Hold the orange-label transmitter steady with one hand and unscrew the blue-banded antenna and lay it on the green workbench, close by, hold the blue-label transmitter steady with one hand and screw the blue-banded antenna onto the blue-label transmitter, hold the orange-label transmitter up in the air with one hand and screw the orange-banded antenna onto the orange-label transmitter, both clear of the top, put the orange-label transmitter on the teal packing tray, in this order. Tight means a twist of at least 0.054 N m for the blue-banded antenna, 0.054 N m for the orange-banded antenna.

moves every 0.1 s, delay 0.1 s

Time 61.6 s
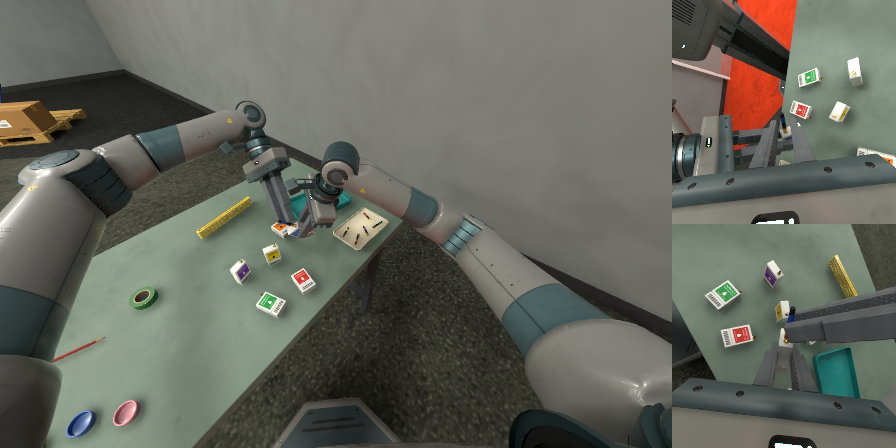C546 R474620359459590516477473593021e575599332 L467606354533575443423556530022e392556325

R500499498 L500500496522484492500
L500500496526481490500e439500458
L499498497528479488500
L499497497530478487500
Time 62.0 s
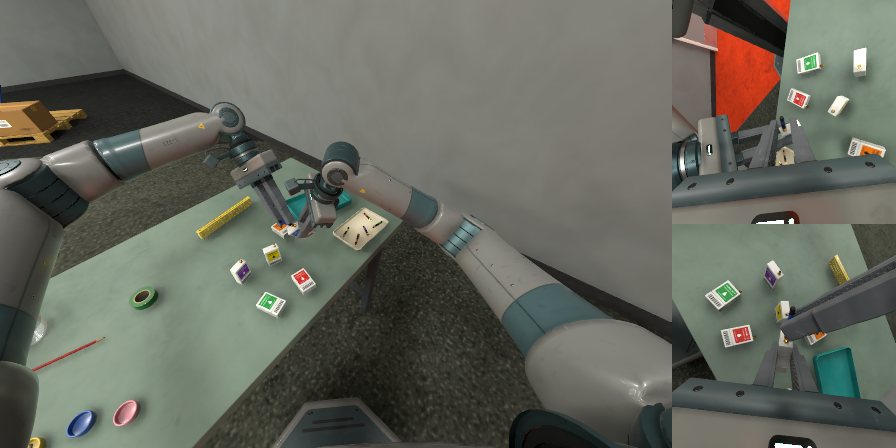C546 R474620359459590516477473593021e575599332 L467607353545582466422555530022e377556315

L499496498530478487500
L499495497529477488500
L499493497523475488500
L499493496515472486500
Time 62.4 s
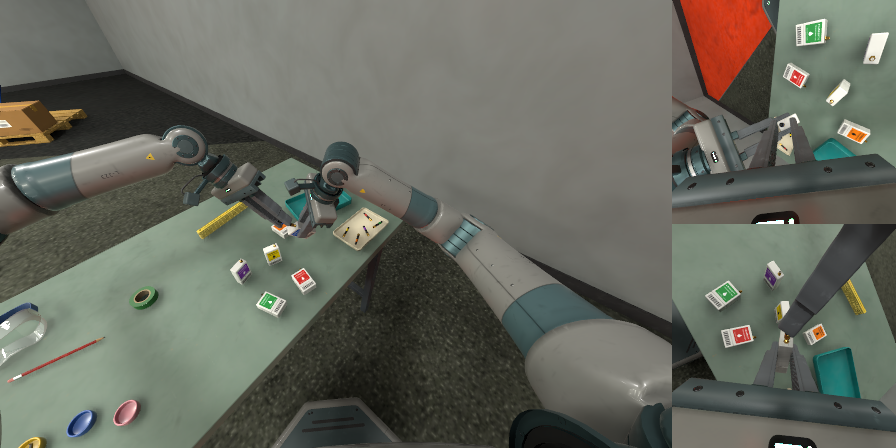C546 R474620359459590516477473593021e575599333 L466607354559580506422555529022e358557299

L500494496500467484500
L501495496486461481497
L501497498471456479500
L501498499462453476500e498506496
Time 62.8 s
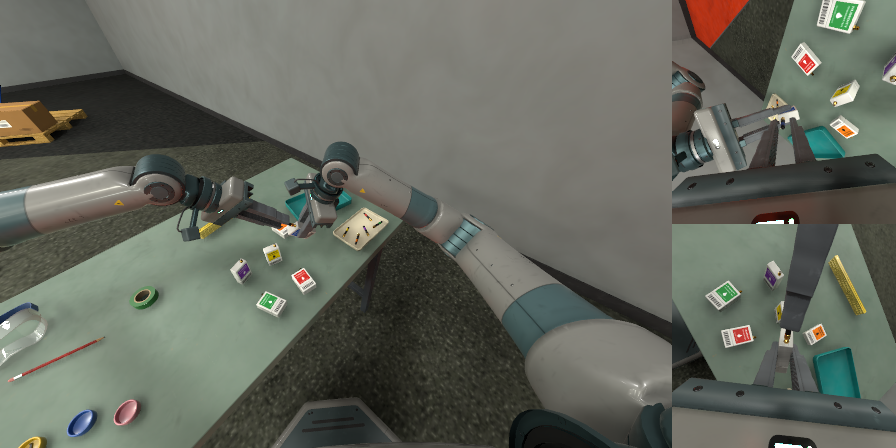C546 R474620359459590516477473593021e575599333 L466605353564570533425566505019e350561287

L501498499457452474500
L501499498455452474500
L501499498457454475500
L502499499461459478500
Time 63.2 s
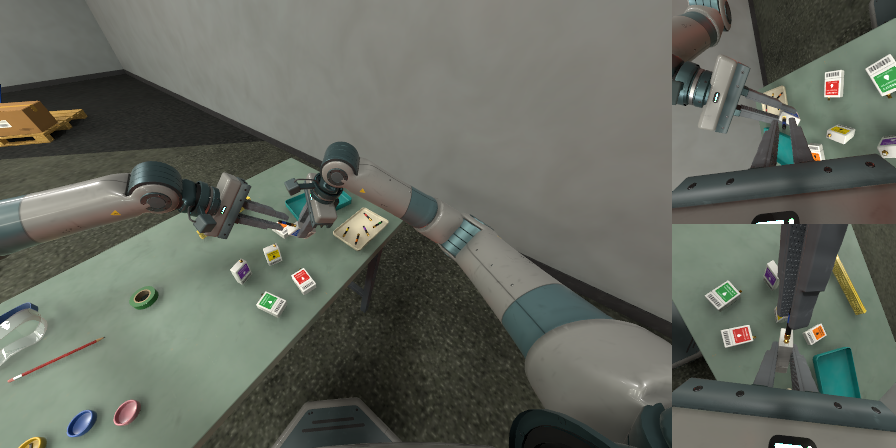C546 R474621359459590516477473593021e575599333 L465605353564568536458570442019e349563286

L502499499470468483500
L502499499479478488500e503501503
L501499499488487493500
hold
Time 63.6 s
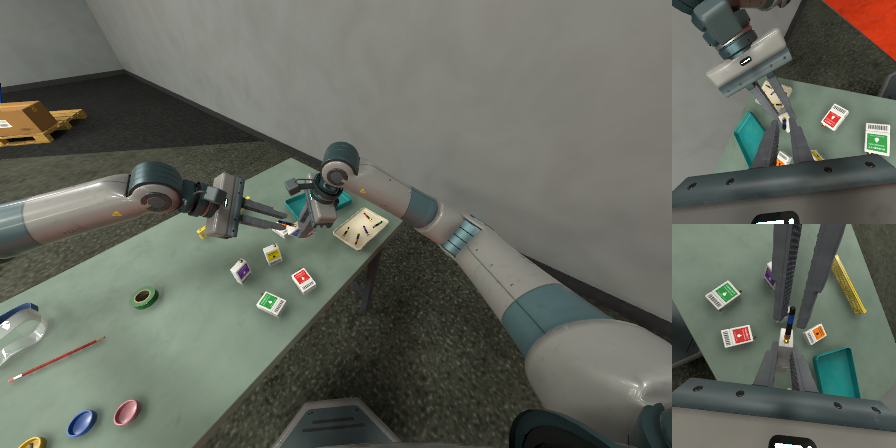C546 R474621359459590516477473593021e575599333 L466605353564568536500547412019e349565286

hold
hold
hold
hold
L502499499500501501497
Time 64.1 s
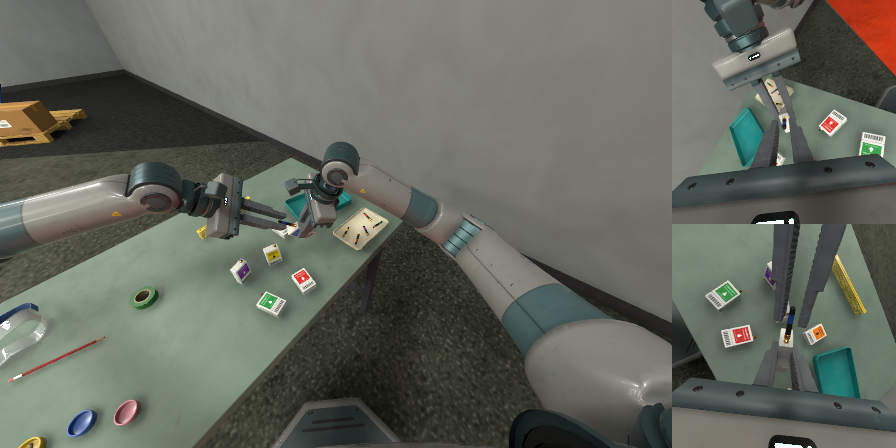C546 R474621359459590516477473593021e575599333 L465605353564568536506542410019e349564286

L502499498502502502500
L502499498503504503500
L502499498505506503500
L501499498505506503500
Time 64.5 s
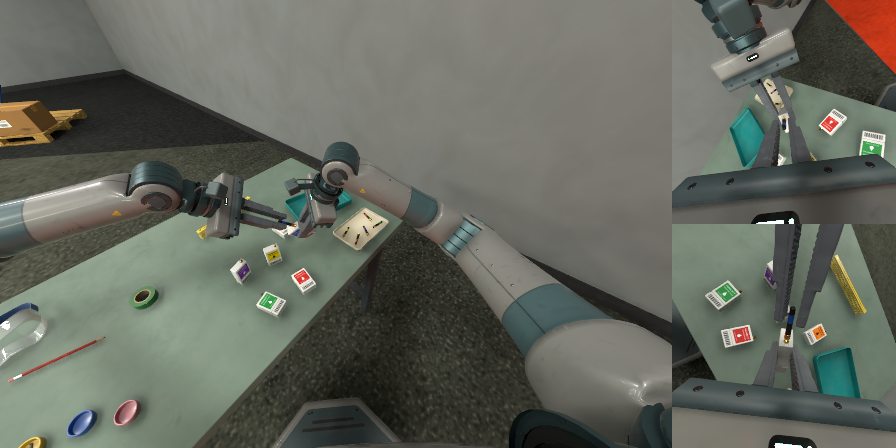C546 R474621359459590516477473593021e575599333 L466605353564568536504544410016e349564286

L501499499504505503500
hold
L502499499501501501484
hold
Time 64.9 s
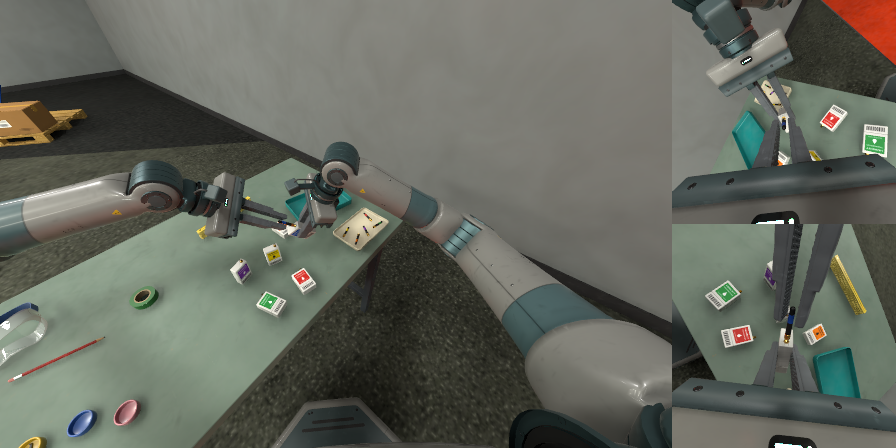C546 R474621359459590516477473593021e575599333 L466605353564569535498548412016e350564286

hold
hold
L501499499503503501500
L501499499515517509500
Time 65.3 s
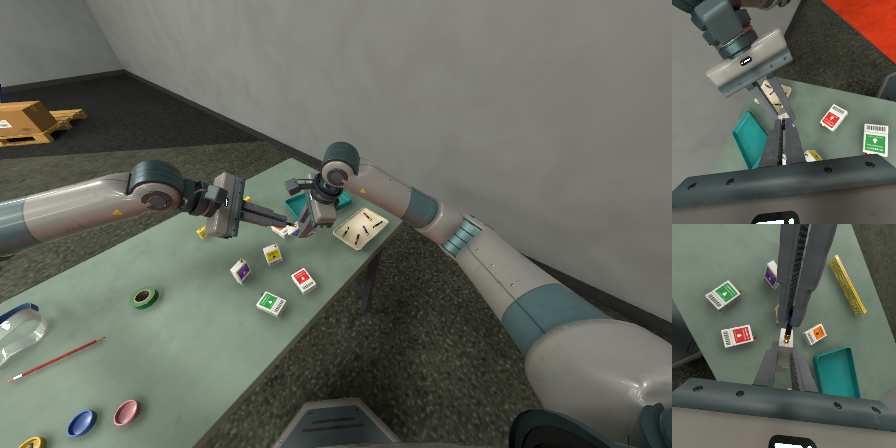C546 R474621359459590516477473593021e575599333 L466605353564569536497548412006e350564286

L501499499530532517500
L502499499541544523500e502494503
L502499499546549526500
L502499499548552527500
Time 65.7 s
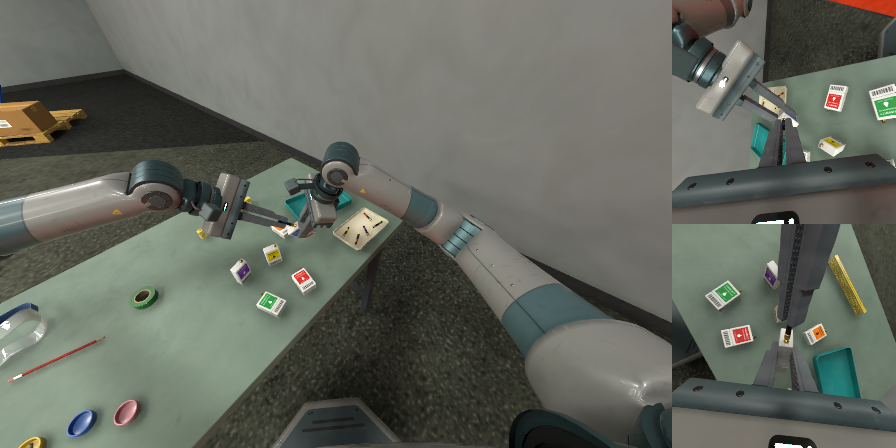C546 R474621359459590516477473593021e575599333 L466605353564569536461568438006e349563286

L502499499549553528500
L501499499550553528500e499493500
L501499499550553528500
L502499499550553528500
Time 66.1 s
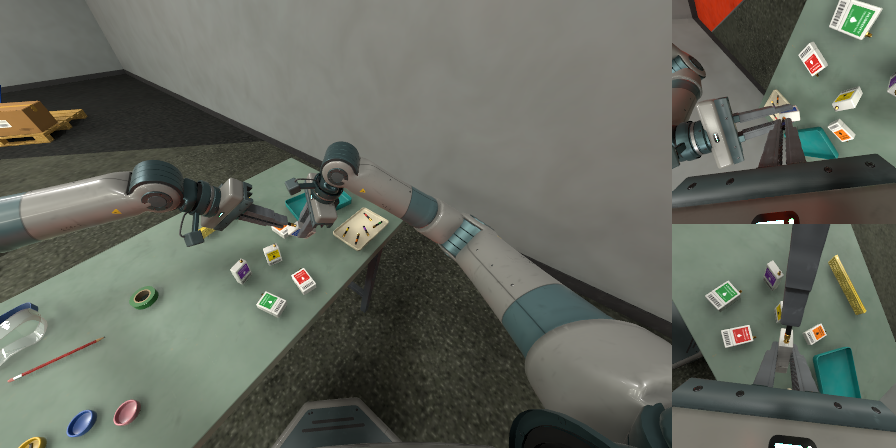C546 R474620359459590516477473593021e575599333 L466605353563568536424564512006e349561286

L502499499549553528500
L502499499549553528500e502492503
L502500499549553528500
L502500499550553528500
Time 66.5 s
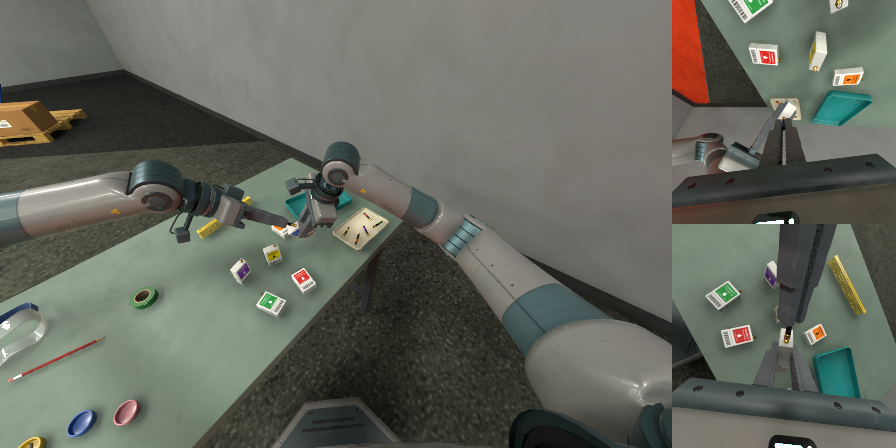C546 R474620359458590516477473593021e575599333 L466605353563568536439516577006e349559286

L502499498550553528500
L502499498550553528500e500492501
L502499499549553528500
L502499499549553528500
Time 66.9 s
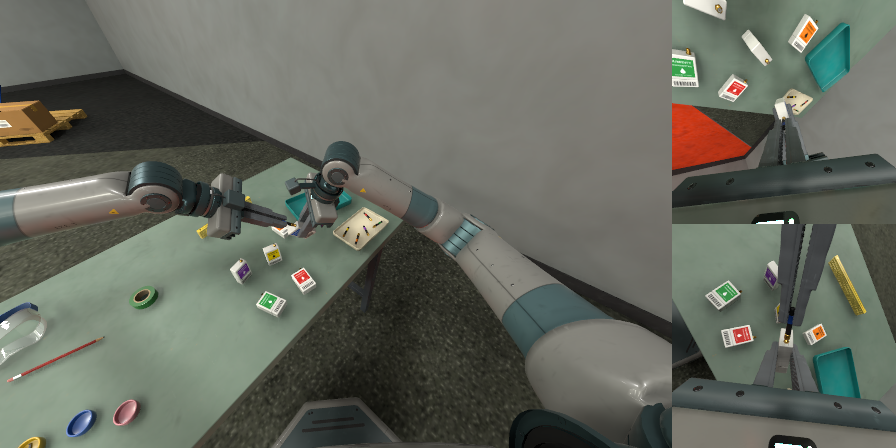C546 R474620359459590516477472593021e575599333 L466605353564568536495456590006e349556286

L502499499549553528500
L502499499550553528500e502493502
L502499498550553528500
L502500498550553528500
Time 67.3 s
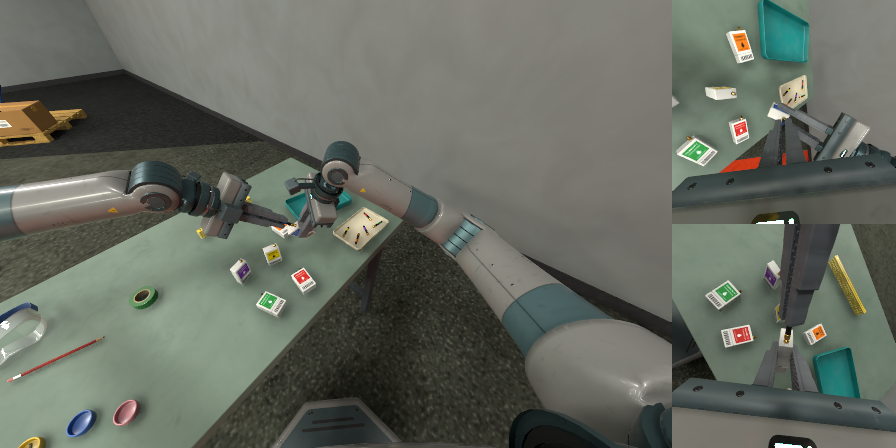C546 R474620359459590516477472593021e575599333 L466605353564568536555427541006e349554286

L503500498549553529500
L503500499549553529500e502491504
L503500499549553529500
L502500499548552527500
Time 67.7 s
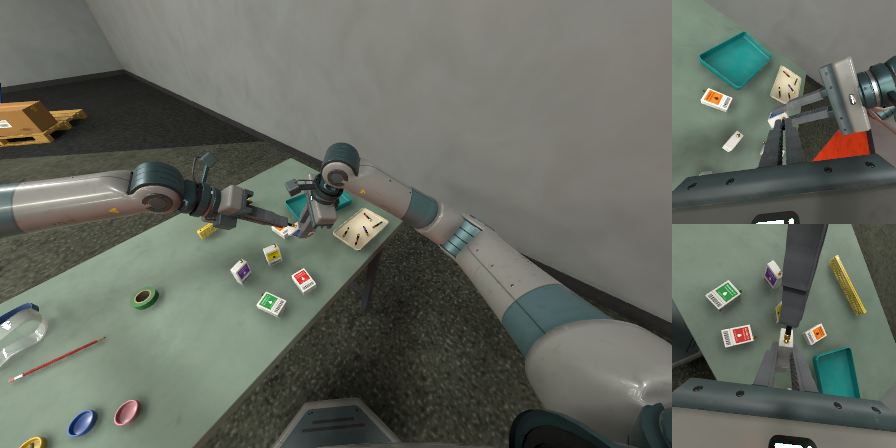C546 R474621359459590516477472593021e575599332 L466605353564568536577447463006e349552287

L502499498537540521500
L502499498523525513510
hold
hold
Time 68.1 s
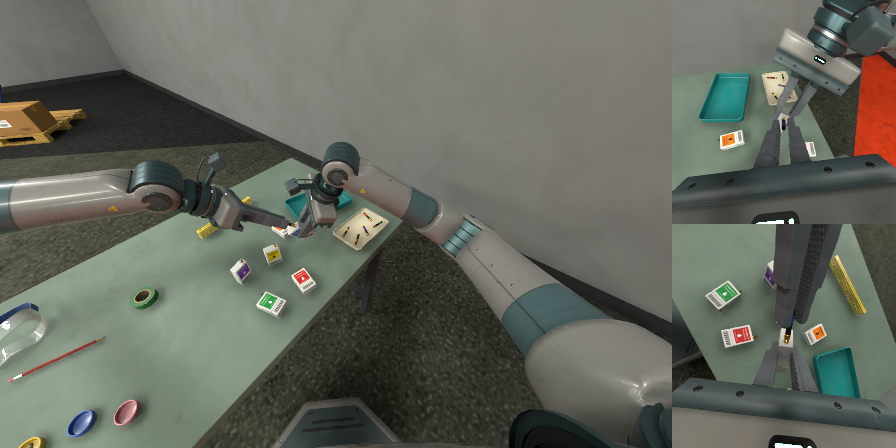C546 R474621359459590516477472593021e575599333 L466605353564568535559485421016e350550287

L501500499
L501500499500500500500
hold
hold
L501499499485483491500
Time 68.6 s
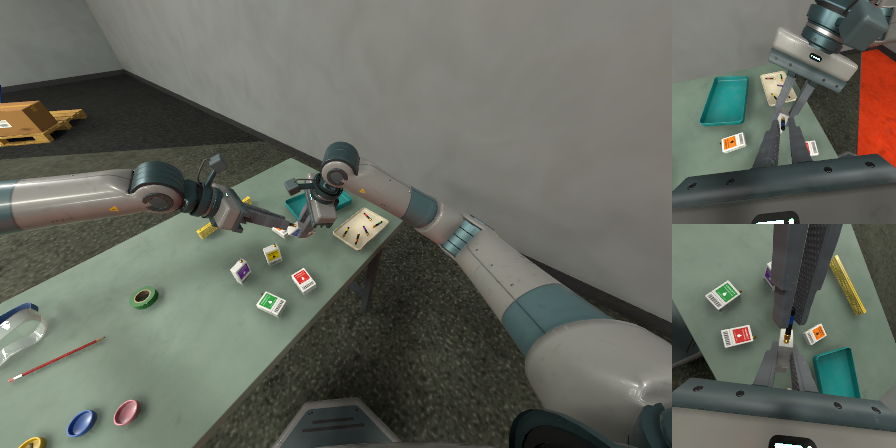C546 R474621359459590516477473593021e575599333 L466605353564568535558487419016e350550287

L501499499470467483500e499502500
L501499499458455476500
L501498499453450474500
L501499499451448473500
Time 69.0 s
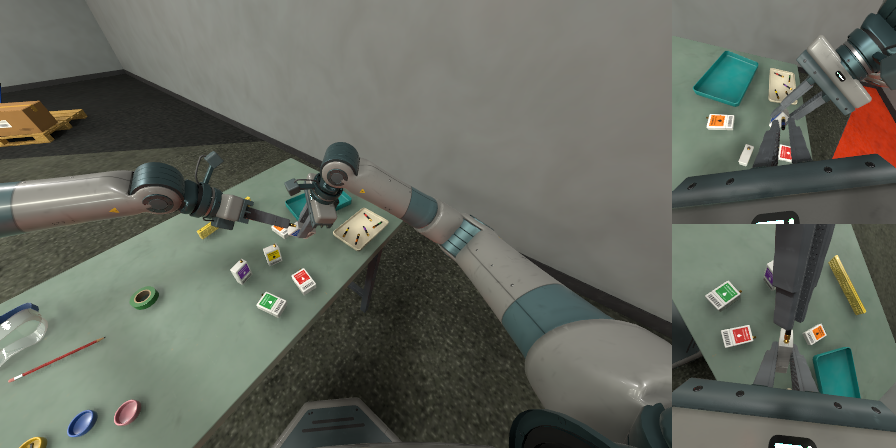C546 R474621359459590516477473593021e575599333 L466606353564568536575455452016e349551287

L501499499451448472500e500508500
L501499499451447472500
L501499499451447472500
L501499498450447472500e499506500
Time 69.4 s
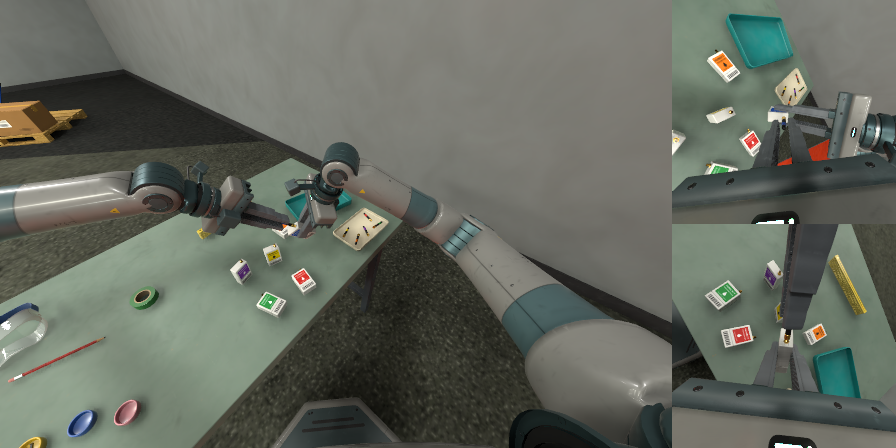C546 R474621359459590516477473593021e575599332 L466606353564568536562427528016e349554287

L501499498450447472500
L501499499451447472500
L501499499451447472500
L501499499451447472500e501507501
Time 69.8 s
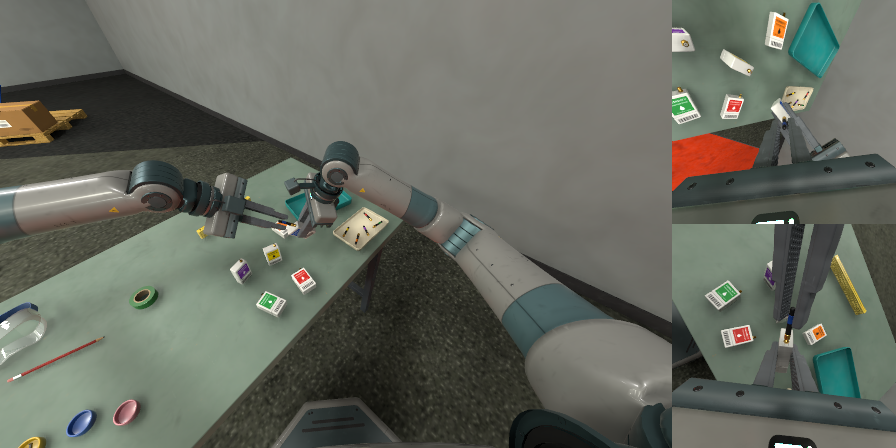C546 R474620359459590516477473593021e575599333 L466605353564568536507449586016e349555287

L501499499451447472500
L501499499451447472500
L501499499451447472500
L501499499451447472500e500508500
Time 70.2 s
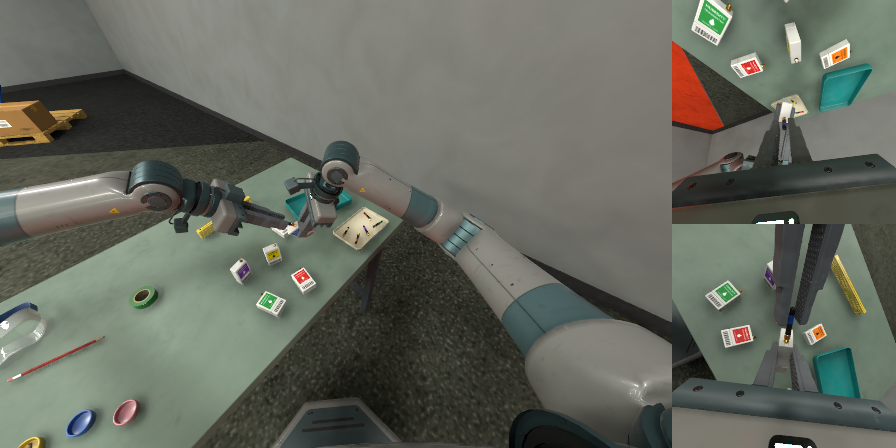C546 R474620359459590516477473593021e575599333 L466605353564568536446506584016e349557286

L501499499451447472500
L501499499451447472500
L501500499451447472500e501506501
L501499499451447472500
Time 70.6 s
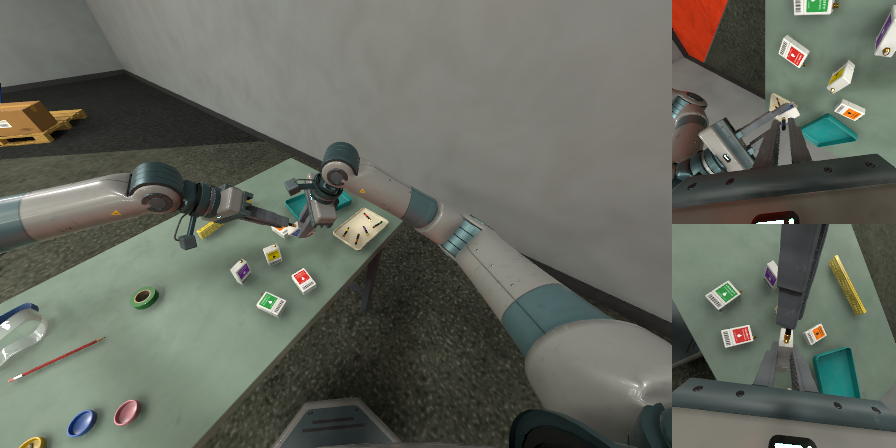C546 R474621359459590516477473593021e575599333 L466606353564568536423559525016e349561286

L501499499451447472500
L501499498450447472500
L501498499451447472500e501506501
L501499499451448472500
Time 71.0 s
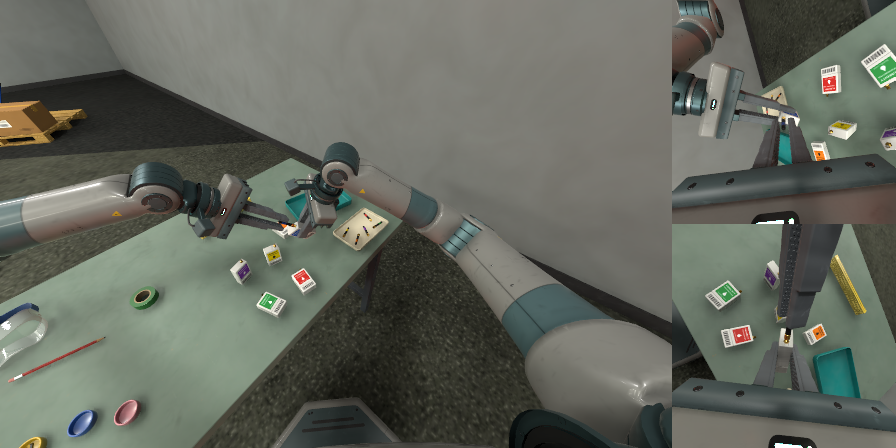C546 R474621359459590516477473593021e575599333 L466606353564568536453571448016e349563286

L501499499463460479500
L501499499477476487484
hold
hold
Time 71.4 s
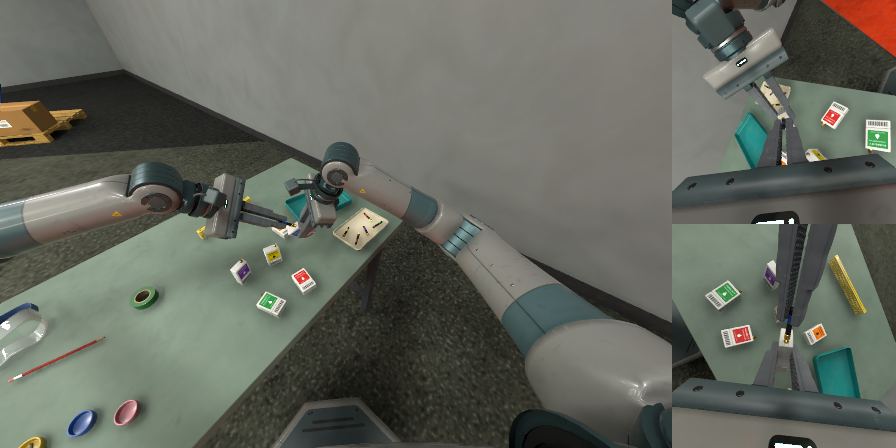C546 R474621359459590516477473593021e575599333 L465605353564568536496550413006e349564286

hold
L501499499501501501500
L501499498513513507500
L501499498527529516500
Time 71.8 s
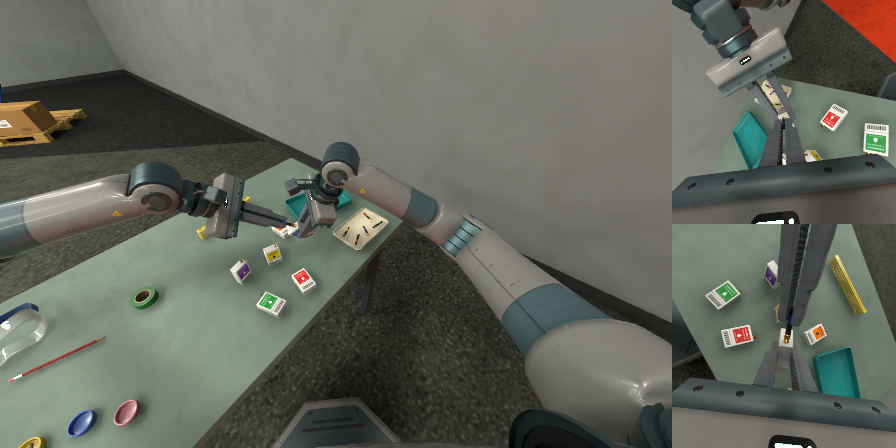C546 R474621359459590516477473593021e575599333 L465605353564568536496549413006e349564286

L501499498539542523500e499493501
L501499499546549526500
L502499499548551527500
L501499499549552528500e501492502
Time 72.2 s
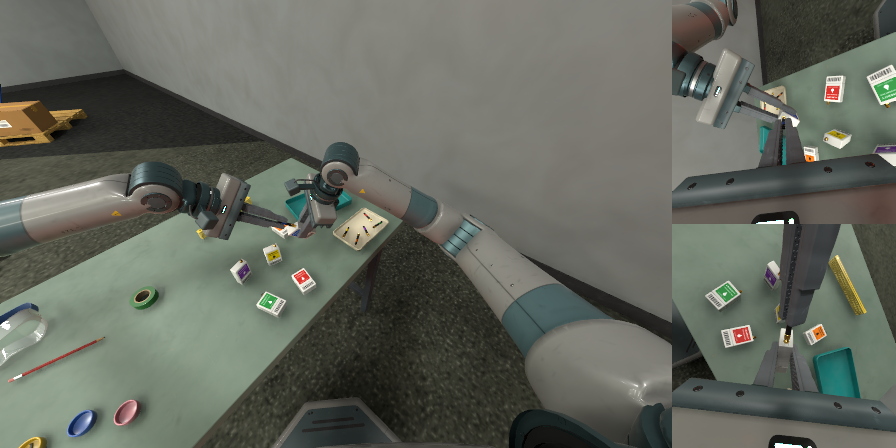C546 R474621359459590516477472593021e575599333 L465605353564568536451572451006e349563286

L501499498549553528500
L501499498550553529500
L501500498550553529500
L501500498549553529500e499491501
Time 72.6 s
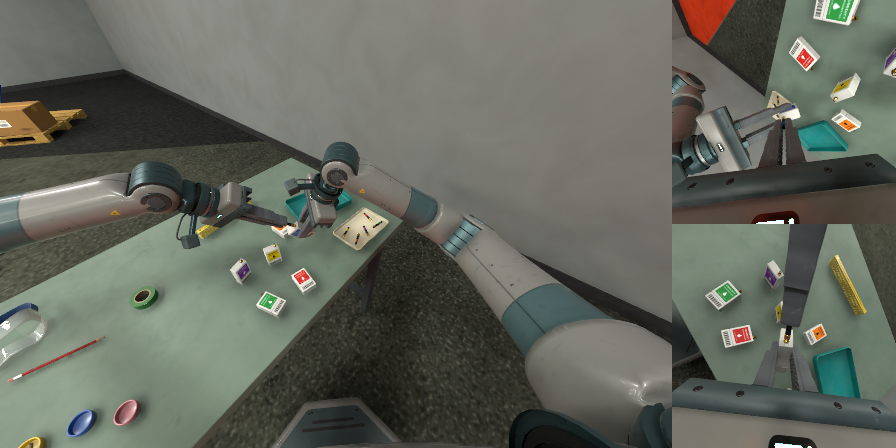C546 R474621359459590516477473593021e575599333 L466605353564568536423558527006e349560286

L501500498549553529500
L501499498549553529500
L501500498549553529500
L501500499549553529500e500491502
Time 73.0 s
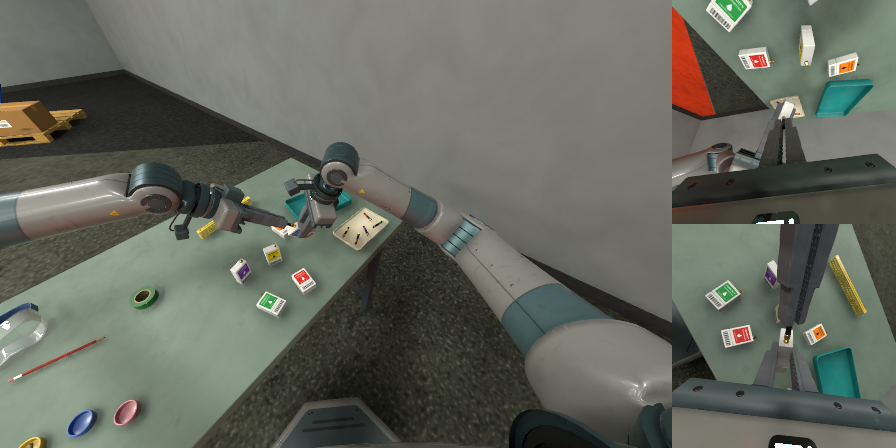C546 R474621359459590516477472593021e575599333 L466605353564568536448503585006e349558286

L500500499549553529500
L500499499549552529500
L500499499549552529500
L501499499550552529500
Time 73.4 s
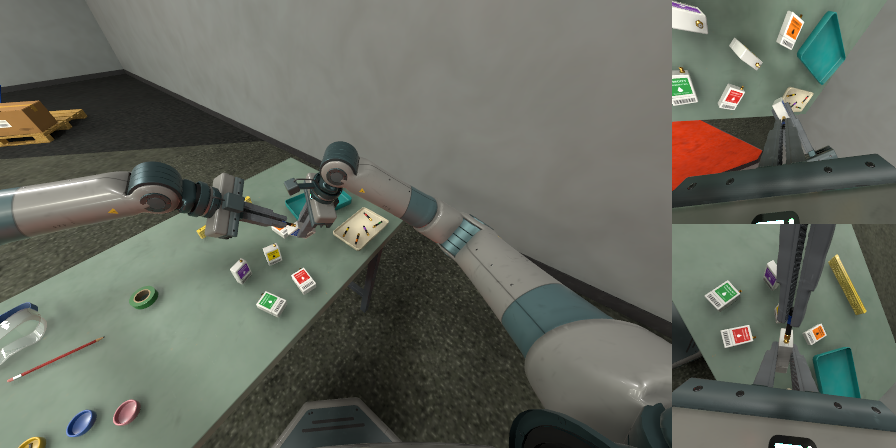C546 R474620359459590516477472593021e575599333 L466605353564568536508447584006e349556286

L501499499550553529500e501492503
L501499499550553529500
L501499499550553529500
Re500500500 L501500499550552529500e502491502
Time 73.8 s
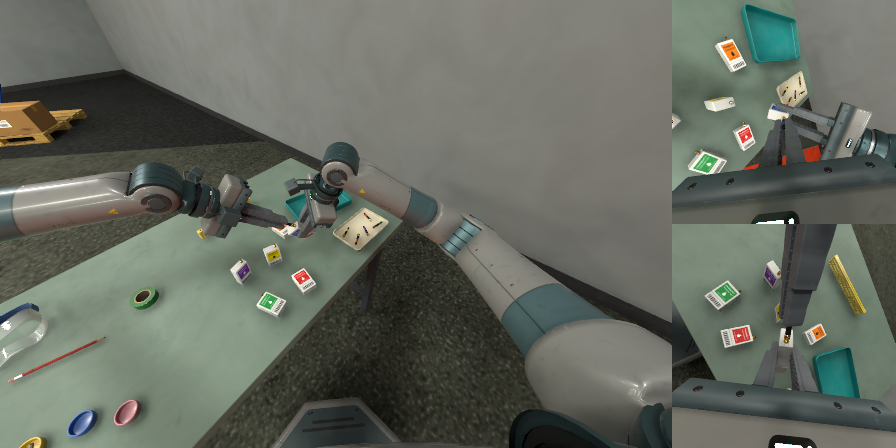C546 R474621360459590516477472593021e575599333 L466606353564568536563427525006e349554286

L500499499550552529500
L500499499549552529500
L501499499549552529500
L501499499540542523500
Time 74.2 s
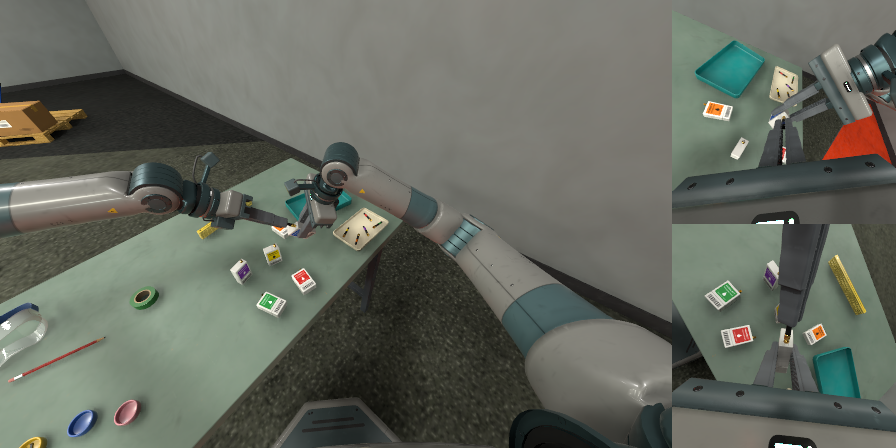C546 R474621359459590516477473593021e575599333 L466606353564568536574457449006e349551286

L501499499526527515510
hold
hold
hold
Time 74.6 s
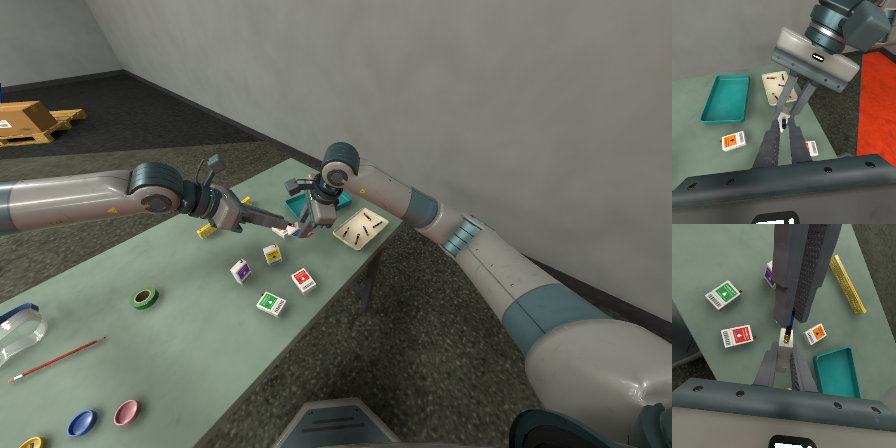C546 R474621359459590516477473593021e575599333 L465606353564568536559487420016e349550286

hold
hold
L501499499485484491500e501500501
L501499499470468483500
L501499499458455476500
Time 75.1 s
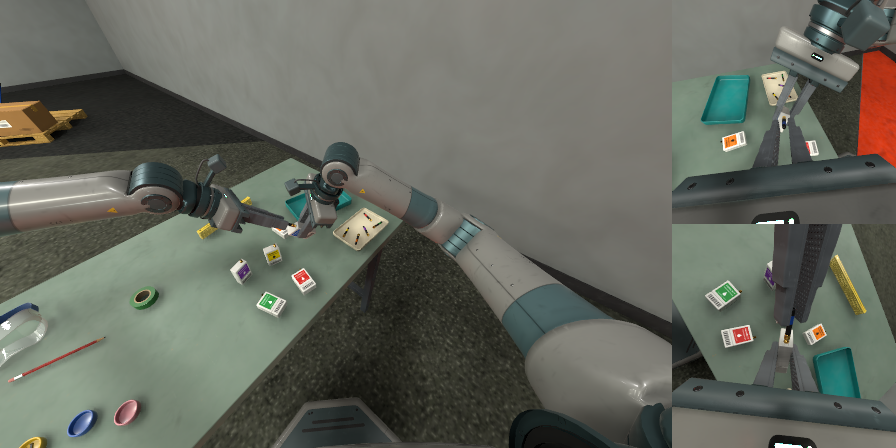C546 R474621359459590516477473593021e575599333 L465605353564568536561484422016e349550286

L502498499453450473500
L502499498451448472500
L502499498451448472500e500508501
L501499499451447472500
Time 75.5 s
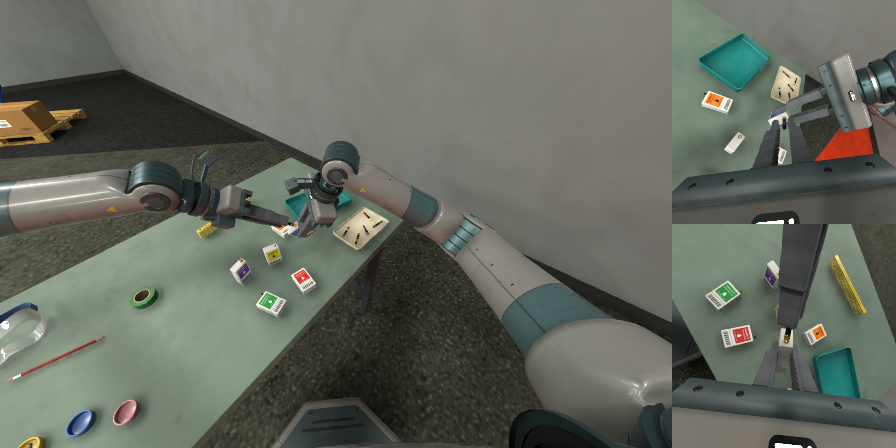C546 R474620359459590516477473593021e575599333 L465605353564568536577439479016e349552286

L501499499451447472500
L501499499451447472500e500505501
L502499499451447471500
L502499499451447471500
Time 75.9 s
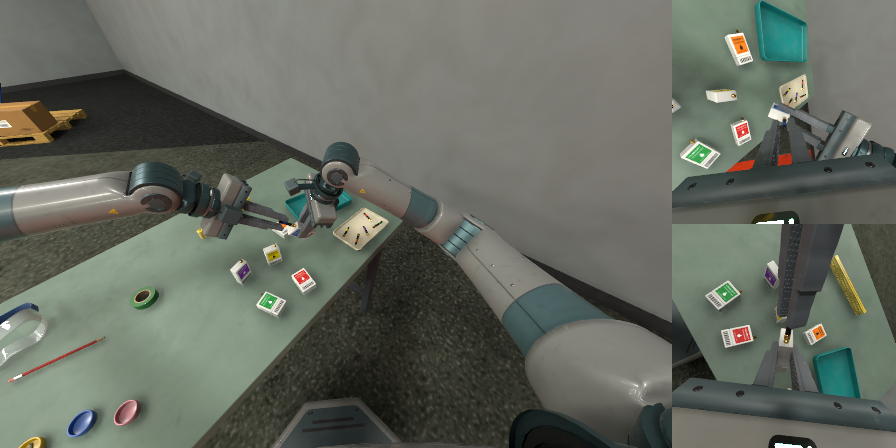C546 R474621359459590516477473593021e575599333 L465605353564568536545429555016e349555286

L502499499451447471500
L501499499451447472500e502507502
L501499499451447472500
L501499499451447472500
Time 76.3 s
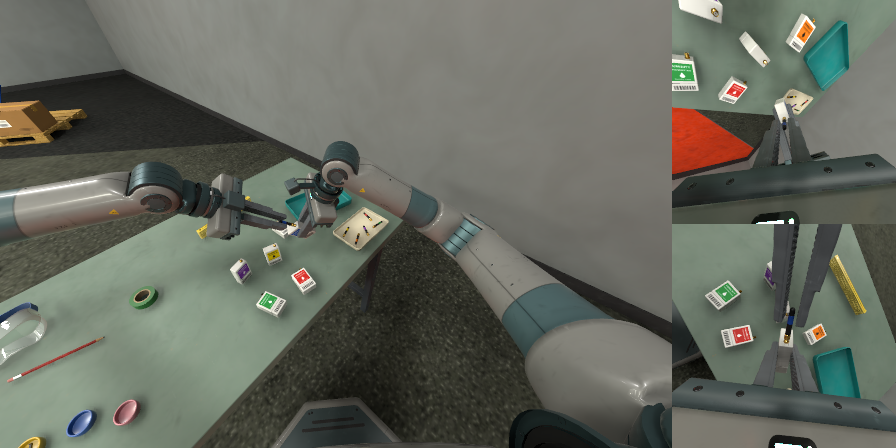C546 R474620359459590516477473593021e575599333 L466605353564568536482468593016e349557286

L502500499451447471500e501509501
L501499499451447471500
L502499499451447471500
L501499499451447472500e500505501
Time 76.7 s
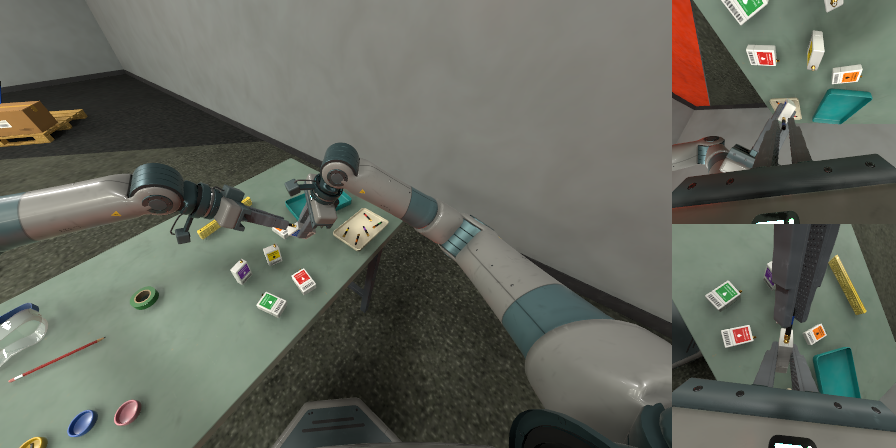C546 R474621359459590516477473593021e575599333 L466606353564568537431528567016e349560286

L502499499451447472500
L501499499451447472500
L502499499451447471500
L501499498451447471500e501508500
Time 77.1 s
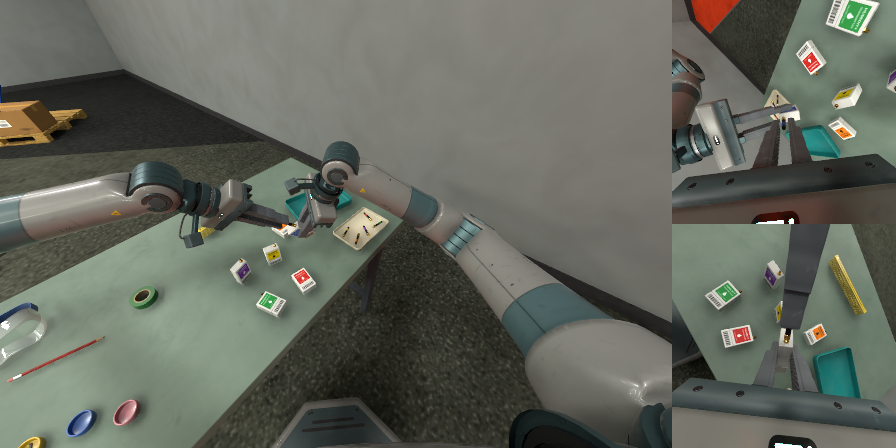C546 R474620359459590516477473593021e575599333 L466605353563568537428569495016e349561286

L501499499451447471500
L501499499452449472500
L501499499463461479500
L502499499477476487484
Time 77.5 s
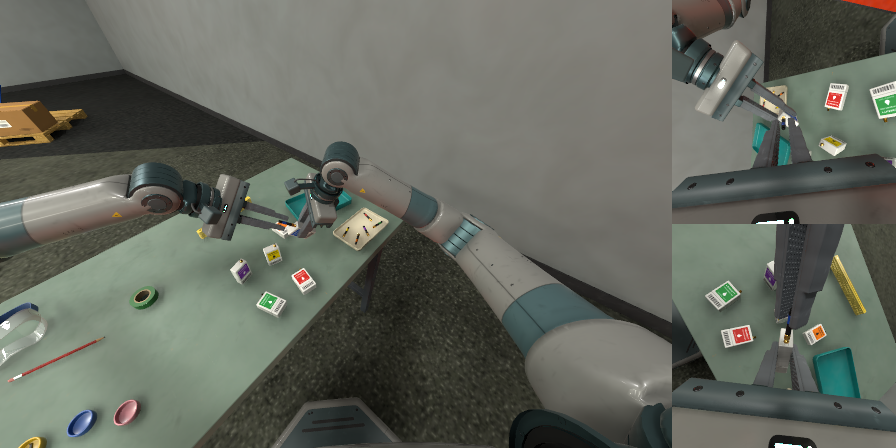C546 R474621359459590516477473593021e575599333 L466605353564568537475563427016e349564286

hold
hold
hold
L501499498501501501500
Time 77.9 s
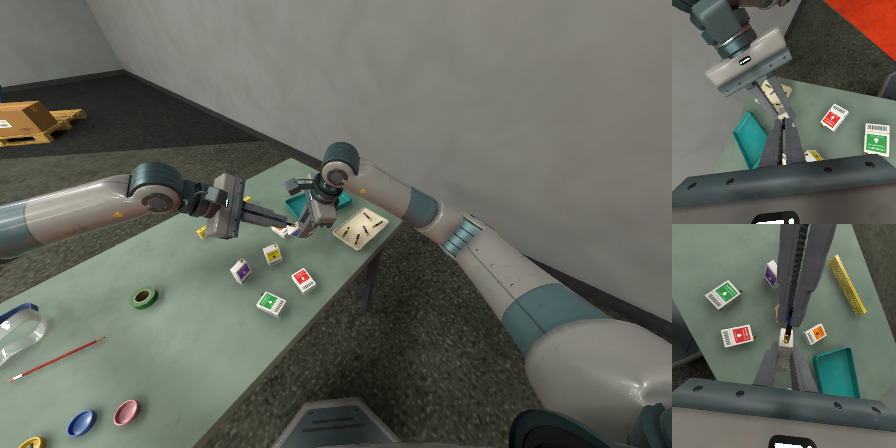C546 R474621359459590516477472593021e575599333 L466605353564568536498549413006e350565286

L501499499512513507500
L501499499527529516500e499493501
L501499499539542523500
L501499499546549526500
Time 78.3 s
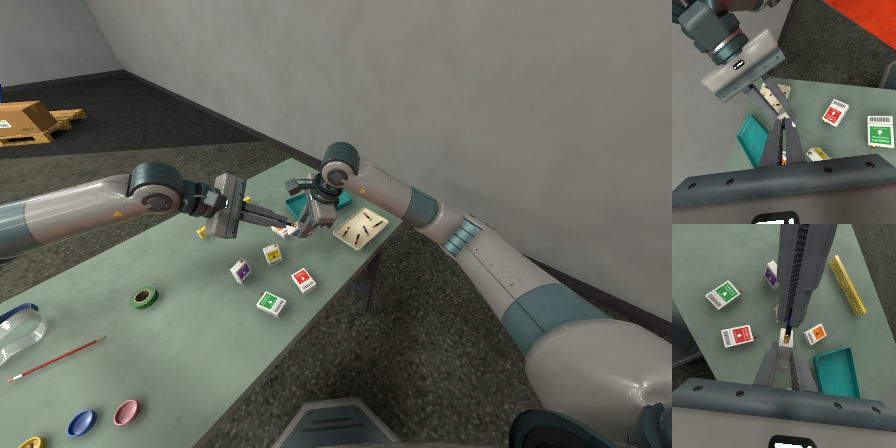C546 R474621359459590516477472593021e575599333 L466605353564568536485557419006e349565286

L501499498548551528500
L501499498549552528500e499492500
L501499498549553529500
L502499499549553529500
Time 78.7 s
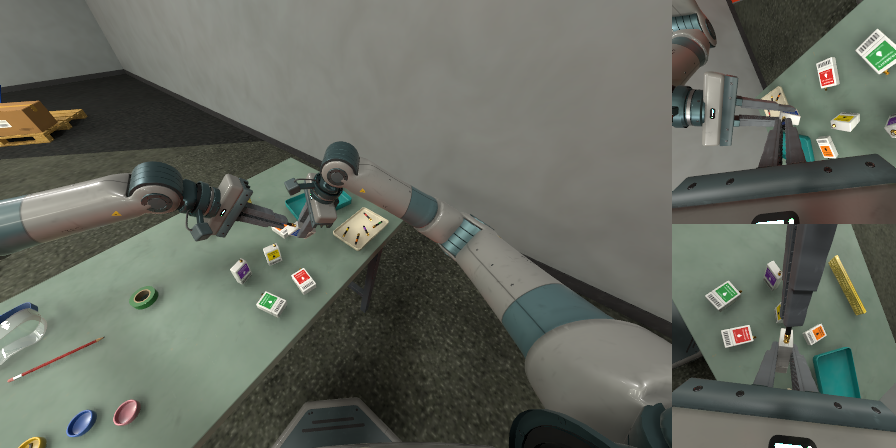C546 R474620359459590516477472593021e575599333 L466605353563568537435573478006e349562286

R502499500500501500500 L502499499549553529500
L501500499549553529500e501493502
R501499499 L501499498549553529500
L501499498549553529500
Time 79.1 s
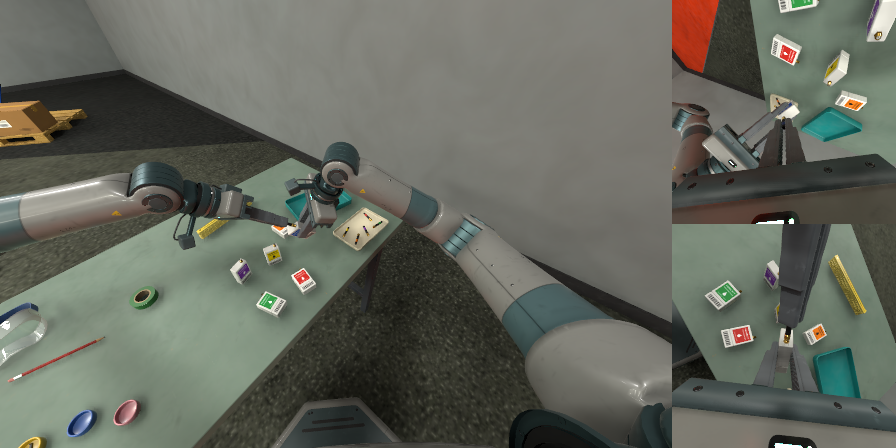C546 R474621359459590516477472593021e575599333 L466605353564568537426540554006e349560286

L501499498549553529500e502491503
L501499498549553529500
L501499499549553529500
L501499499550553529500e501490502
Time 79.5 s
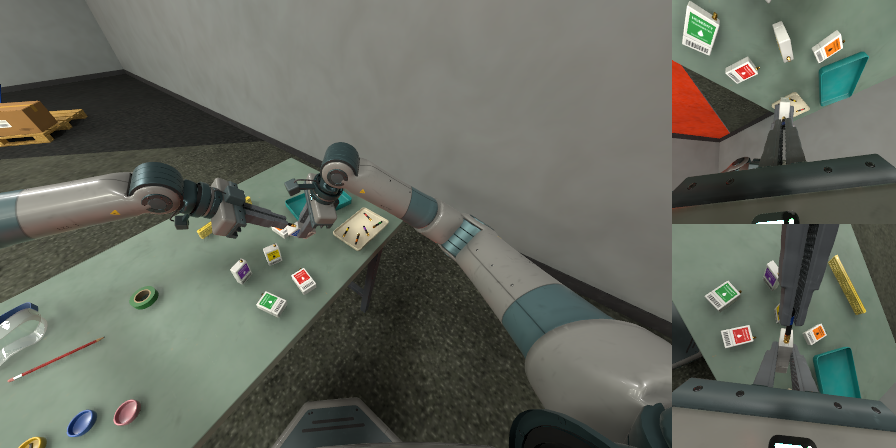C546 R474620359459590516477472593021e575599333 L466605353564568536468480593006e349557286

L501499499550553529500
L501499499550553529500
L501499499549552529500
L501499499549552529500
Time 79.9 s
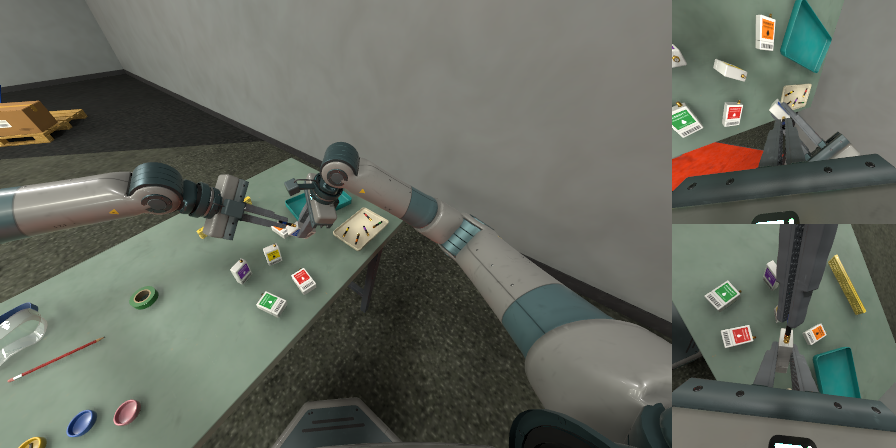C546 R474621359459590517477472593021e575599333 L466605353564568536532434568006e349554286

Re499500500 L501499499550552529500e502491502
L501499499550553529500
L501499499550553529500
L501499499550553529500
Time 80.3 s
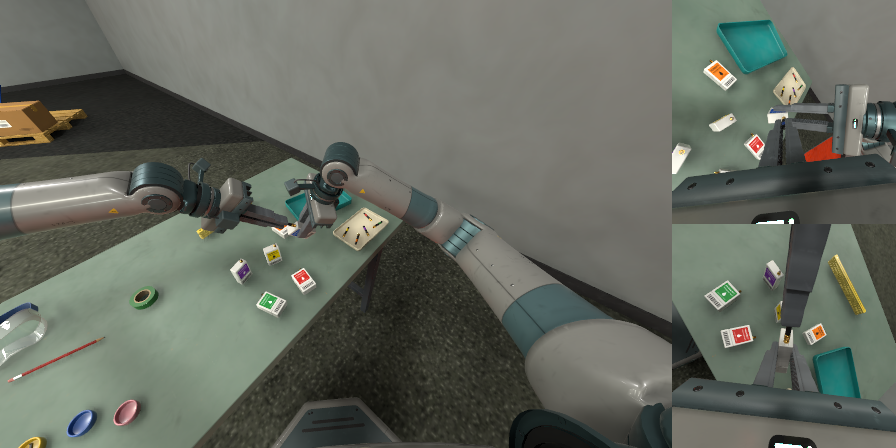C546 R474621359459590517477472593021e575599333 L466605353564568536574433496006e349552287

L501499499550552529500e503491503
L501499499540542523500
L501499499525527515510
L501498499512513507500
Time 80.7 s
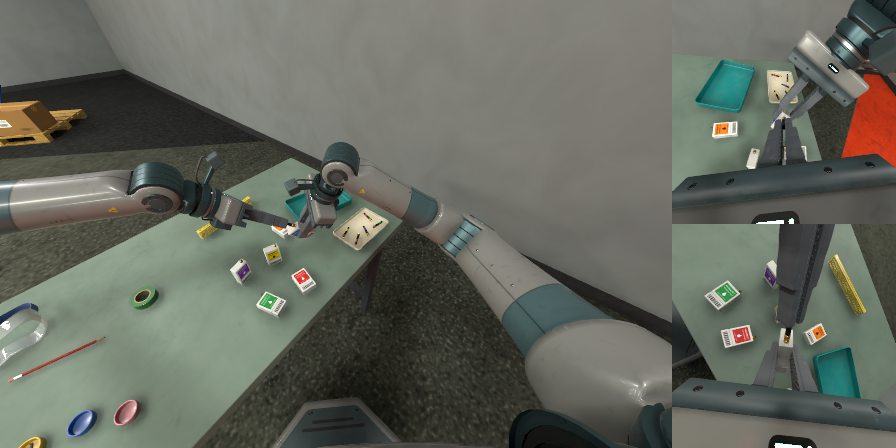C546 R474621359459590516477472593021e575599333 L466606353564568536566476429006e349549287

hold
hold
hold
hold
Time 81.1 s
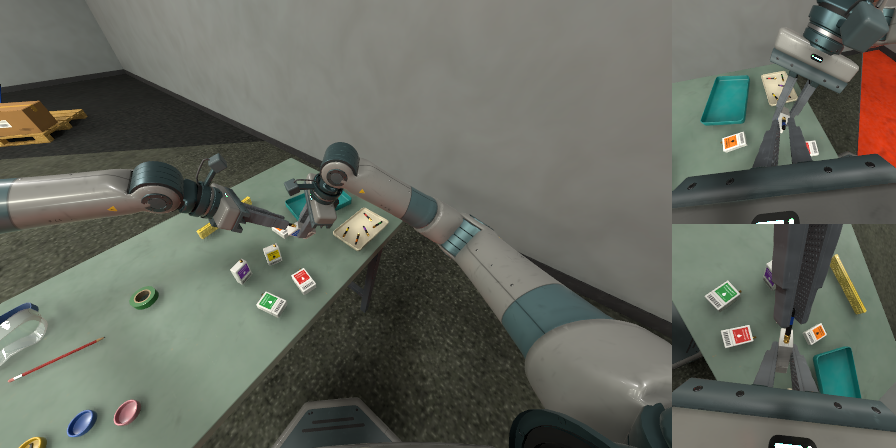C546 R474621359459590516477473594021e575599333 L466605353564568536559488420016e350549287

L501499499498497499500
L501500499485484492500
L501500499471468483500
L501500499459456477500e500507501
L501499499454450473500
